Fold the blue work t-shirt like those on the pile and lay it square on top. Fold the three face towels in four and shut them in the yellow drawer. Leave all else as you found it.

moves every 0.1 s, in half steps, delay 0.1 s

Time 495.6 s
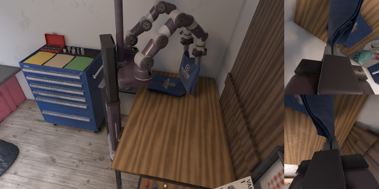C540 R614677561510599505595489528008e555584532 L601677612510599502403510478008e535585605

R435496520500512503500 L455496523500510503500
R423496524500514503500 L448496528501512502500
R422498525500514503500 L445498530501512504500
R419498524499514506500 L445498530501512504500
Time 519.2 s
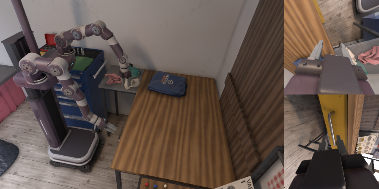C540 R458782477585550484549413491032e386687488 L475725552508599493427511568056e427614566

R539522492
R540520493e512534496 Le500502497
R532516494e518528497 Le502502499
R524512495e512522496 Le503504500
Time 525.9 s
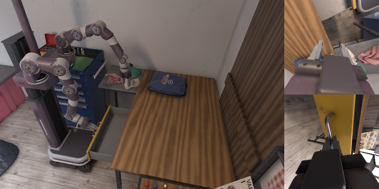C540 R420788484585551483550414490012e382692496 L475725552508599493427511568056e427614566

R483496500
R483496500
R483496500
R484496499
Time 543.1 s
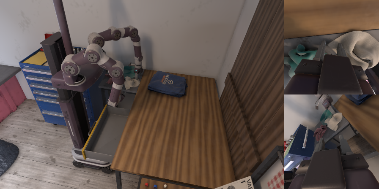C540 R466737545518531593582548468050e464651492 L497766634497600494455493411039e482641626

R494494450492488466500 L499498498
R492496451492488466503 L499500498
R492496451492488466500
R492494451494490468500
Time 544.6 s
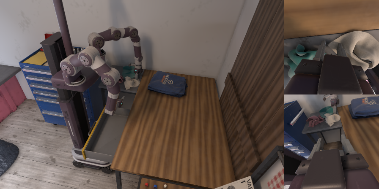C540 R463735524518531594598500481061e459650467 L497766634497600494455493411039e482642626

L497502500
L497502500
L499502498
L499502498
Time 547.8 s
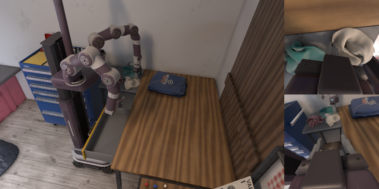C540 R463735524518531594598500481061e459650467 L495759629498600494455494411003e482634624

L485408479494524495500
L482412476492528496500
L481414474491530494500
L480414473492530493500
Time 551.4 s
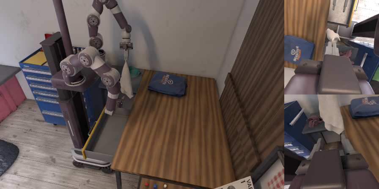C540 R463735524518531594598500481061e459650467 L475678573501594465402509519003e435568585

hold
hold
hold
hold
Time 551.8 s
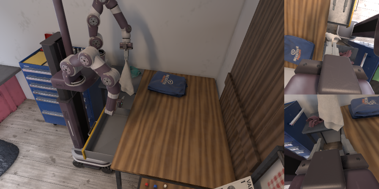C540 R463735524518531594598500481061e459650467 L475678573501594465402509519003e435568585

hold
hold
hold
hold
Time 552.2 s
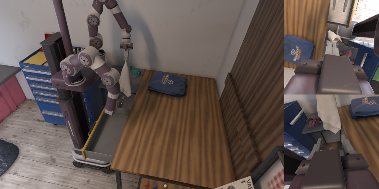C540 R463735524518531594598500481061e459650467 L475678573501594465402509519003e435568585

hold
hold
hold
hold
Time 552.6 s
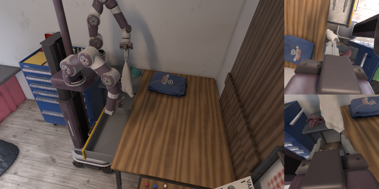C540 R463735524518531594598500481061e459650467 L475678573501594465402509519003e435568585

hold
hold
hold
hold
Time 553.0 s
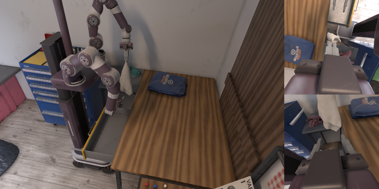C540 R463735524518531594598500481061e459650467 L475678573501594465402509519003e435568585

hold
hold
hold
hold
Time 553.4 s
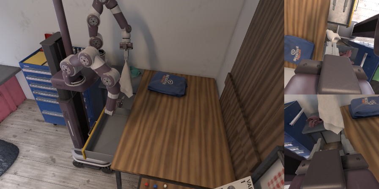C540 R463735524518531594598500481061e459650467 L475678573501594465402509519003e435568585

hold
hold
hold
hold
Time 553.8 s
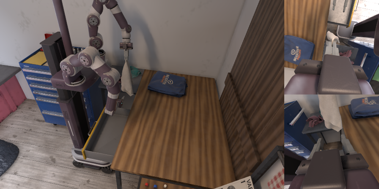C540 R463735524518531594598500481061e459650467 L475678573501594465402509519003e435568585

hold
hold
hold
hold
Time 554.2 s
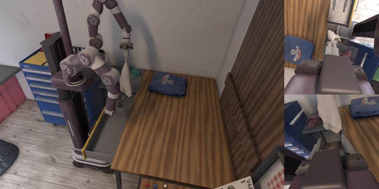C540 R463735524518531594598500481061e459650467 L475678573501594465402509519003e435568585

hold
hold
hold
hold
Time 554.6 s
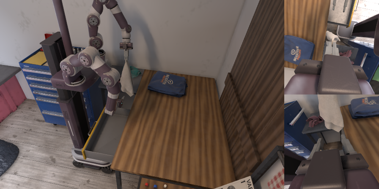C540 R463735524518531594598500481061e459650467 L475678573501594465402509519003e435568585

hold
hold
hold
hold
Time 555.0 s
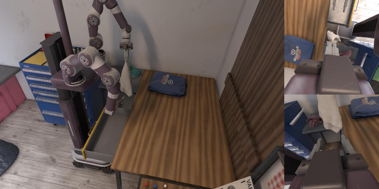C540 R463735524518531594598500481061e459650467 L475678573501594465402509519003e435568585

hold
hold
hold
hold
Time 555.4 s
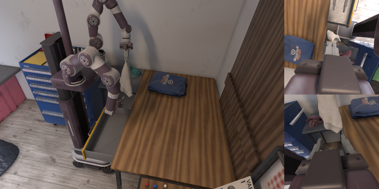C540 R463735524518531594598500481061e459650467 L475678573501594465402509519003e435568585

hold
hold
hold
hold
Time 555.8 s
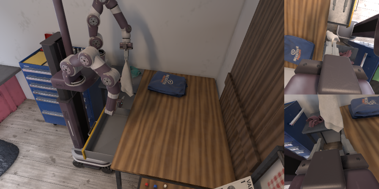C540 R463735524518531594598500481061e459650467 L475678573501594465402509519003e435568585

hold
hold
hold
hold
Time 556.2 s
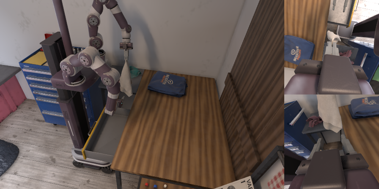C540 R463735524518531594598500481061e459650467 L475678573501594465402509519003e435568585

hold
hold
hold
hold
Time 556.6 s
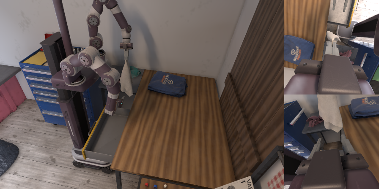C540 R463735524518531594598500481061e459650467 L475678573501594465402509519003e435568585

hold
hold
hold
hold
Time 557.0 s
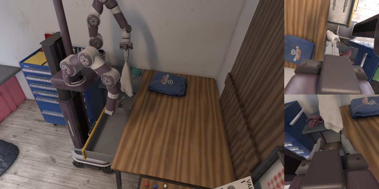C540 R463735524518531594598500481061e459650467 L475678573501594465402509519003e435568585

hold
hold
hold
hold
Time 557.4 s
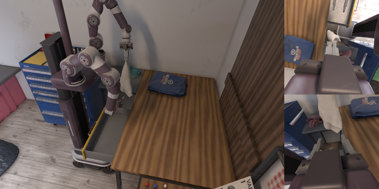C540 R463735524518531594598500481061e459650467 L475678573501594465402509519003e435568585

hold
hold
hold
hold
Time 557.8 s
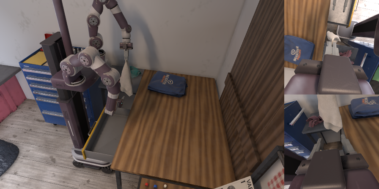C540 R463735524518531594598500481061e459650467 L475678573501594465402509519003e435568585

hold
hold
hold
hold
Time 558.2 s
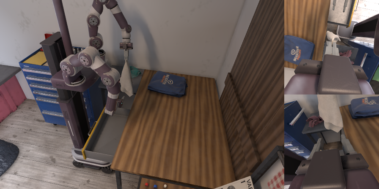C540 R463735524518531594598500481061e459650467 L475678573501594465402509519003e435568585

hold
hold
hold
hold
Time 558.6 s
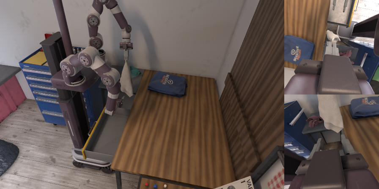C540 R463735524518531594598500481061e459650467 L475678573501594465402509519003e435568585

hold
hold
hold
hold
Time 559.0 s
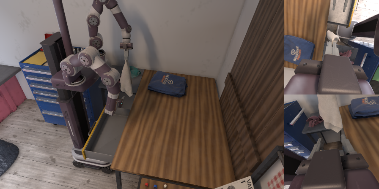C540 R463735524518531594598500481061e459650467 L475678573501594465402509519003e435568585

hold
hold
hold
hold
hold
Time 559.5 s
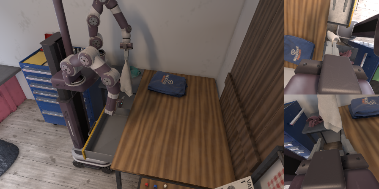C540 R463735524518531594598500481061e459650467 L475678573501594465402509519003e435568585

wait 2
L497498500500498500500
R500498500500500500497 L499498498500494500500
R503496500 L503496498500488500500
R504496499502500499500 L505494496500482500500
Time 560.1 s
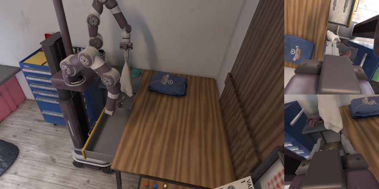C540 R463735524518531594598500481057e459650467 L475678573502594465402508517003e435568585

R506496498 L506494495500474500500
R509494499502500499500 L510494493500468500500
R508494501502500499500 L510492493500466497500
R507494500503500498496 L508492494500466497500
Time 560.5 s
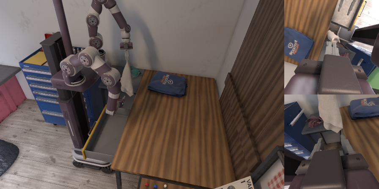C540 R465734524518530594598500481058e460649468 L477678571508594466400508498003e433567584

R507494500 L509492496500466500500
R509494499503500500496 L509494496500466500500
R510494500503500500500 L506494495500466500500
R508494501 L506494495499466498500
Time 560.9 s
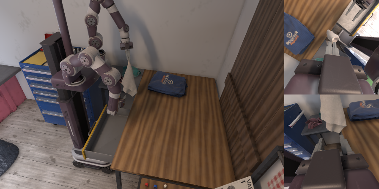C540 R468733524518528594598500481052e460649468 L480676570517594470404509472003e429567583

R507492500503502498500 L506494495499466498500
R507492500504502499497 L505494496500466500500
R506494501503500500500 L505492496500466500500
R506494501 L502494496500466500500e484500495
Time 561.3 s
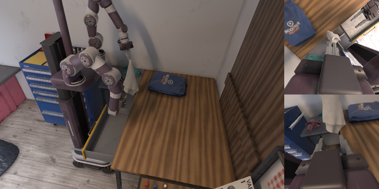C540 R470732524519525595598500481049e461649468 L482675569525594475415509448003e426566582

R508494501502500499500 L502496496500468500500
R508492501503500498500 L503494498499466498500
R506492501 L503494498499466498500
R506494501502500499500 L500496497500466500500
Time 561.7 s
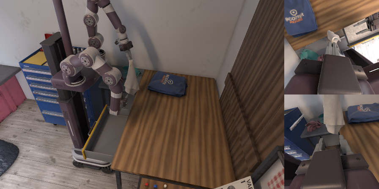C540 R472731524519524595598500481049e461649468 L483675569531594482432509428003e423565581

R506494501503500500500 L500496497500466500500
R506494501503500500497 L502496496500466500500
R507492502502500499500 L501496494498464501500
R507492502502500499500 L499494496498464501500
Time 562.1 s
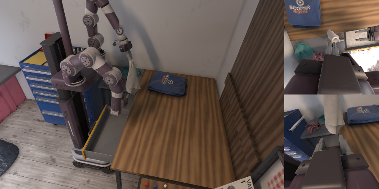C540 R473730524518522596598500481046e462649469 L484674568534594491452509413003e422565580

R506492501502500499500 L499494498500466500500
R504494502503500498500 L499496498500466500500
R504494502 L498498497499464498500
R504492502503500500500 L499496496500464497500
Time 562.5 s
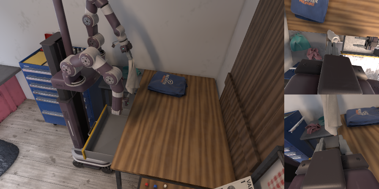C540 R475729525519520596598499481046e462649469 L484674567535594500476509403003e422566579

R504492502 L499496498500464500500
R504492502502500499500 L496496498500466500500
R504494502502500499500 L496498498500472500500
R504496502 L496498498500478500500
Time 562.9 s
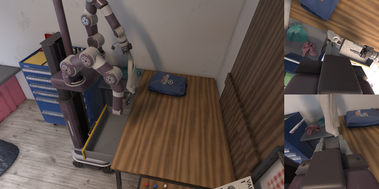C540 R477727525519519596598500481046e462648470 L484673566534594510503509400003e422567579

R501496502 L497498500500484500500
R498496501502500499500 L497498500499492498500
hold
L496498501500498500500
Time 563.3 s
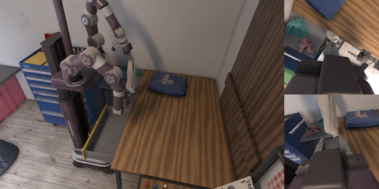C540 R477727525519518597598499481046e463648470 L484673566533593513515509402003e423568578

hold
hold
hold
hold
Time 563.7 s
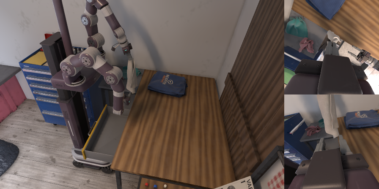C540 R477727525519518597598499481046e463648470 L484673566533593514516509402003e423568578

L497500502
R498498501 L498500504
hold
hold
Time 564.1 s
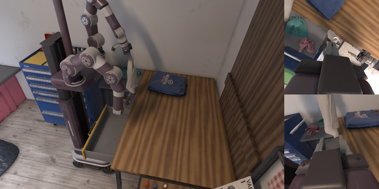C540 R477727525519518597598499481046e463648470 L484673566533594514516509402003e423568578

R498500501
hold
hold
hold
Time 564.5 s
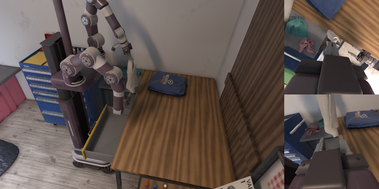C540 R477727526519518597598499481046e463648470 L484673566533594514516509402003e423568578

hold
hold
hold
hold
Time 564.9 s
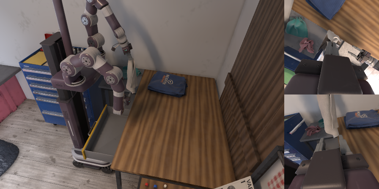C540 R477727526519518597598499481046e463648470 L484673566533594514516509402003e423568578

hold
hold
hold
hold
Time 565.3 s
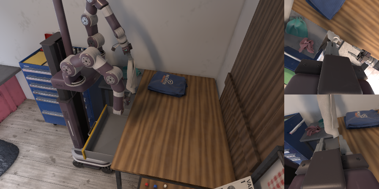C540 R477727526519518597598499481046e463648470 L484673566533594514516509402003e423568578

hold
hold
hold
hold
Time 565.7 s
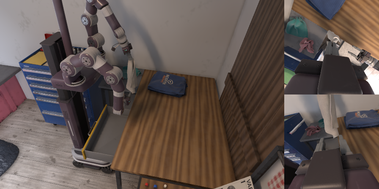C540 R477727526519518597598499481046e463648470 L484673566533594514516509402003e423568578

hold
hold
hold
hold
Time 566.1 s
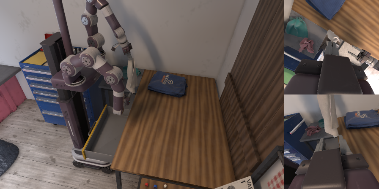C540 R477727526519518597598499481046e463648470 L484673566533594514516509402003e423568578

hold
hold
hold
hold
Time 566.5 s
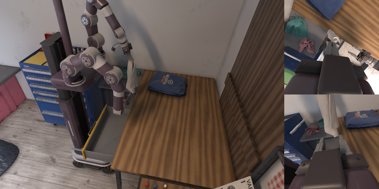C540 R477727526519518597598499481046e463648470 L484673566533594514516509402003e423568578

hold
hold
hold
hold
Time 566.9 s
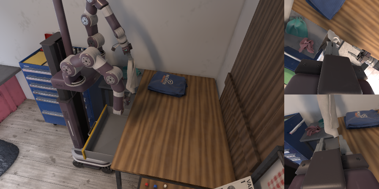C540 R477727526519518597598499481046e463648470 L484673566533594514516509402003e423568578

hold
hold
hold
hold
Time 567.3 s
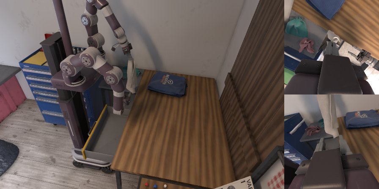C540 R477727526519518597598499481046e463648470 L484673566533594514516509402003e423568578

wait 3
R495498504500504500497
R492498506500508500500
R489498508502514499500
R485500513502520499497
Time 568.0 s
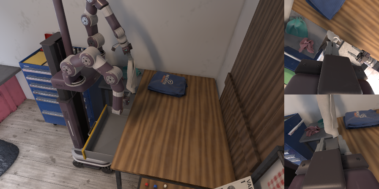C540 R477727526521518596598499478043e462648471 L484673566533594514516509402003e423568578

R481500521503528498500
R481500529503534498500
R487500529503536498500
R491500529503536498496
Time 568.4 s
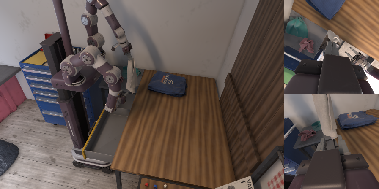C540 R474727531540515590591499459040e460651476 L484673566533593514516509402003e423568578

R498502528503538498500
R506502525503538498497
R512502526503538498500
R516502528503536498500e451512633
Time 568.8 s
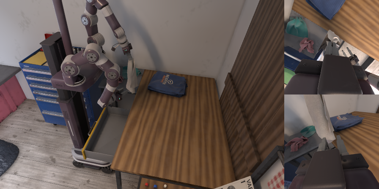C540 R474728537564513576577499436033e458656495 L484673566533593514516509402003e423568578

R514500529502532496500e438504615
R512498526503526498500e442500587
R507498517503518498500e455498557
R504498509502512499500e471498531
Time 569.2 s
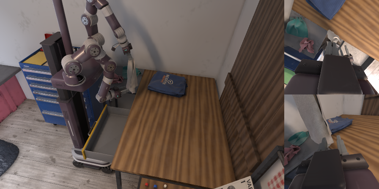C540 R477728543579510560560500420033e447657518 L484673567533594514516509402003e423568578

hold
hold
R500498500
hold
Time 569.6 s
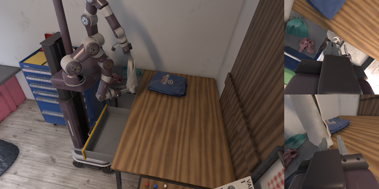C540 R478728544583509556556500417033e443657522 L484673566533594514516509402003e423568578

hold
hold
hold
hold
hold
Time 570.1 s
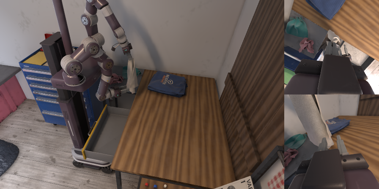C540 R478728544583509556556500417033e443657522 L484673566533593514516509402003e423568578

R501498502
R505498504
R509498506
R514498509
